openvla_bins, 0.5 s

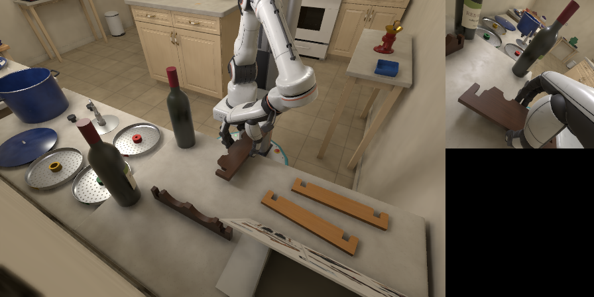R 60 -6 755, 2 71 71, -82 -39 41, 67, tips 21 20 176, 34 108 178, 9 109 178, -14 61 80, -31 59 72. Base. Camera 595, -3 -70 -72

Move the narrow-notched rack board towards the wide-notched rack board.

131 120 134 131 178 180 98 128 128 128 128 128 128 128 128 128 128 128 128 128 128 128 128 128 128
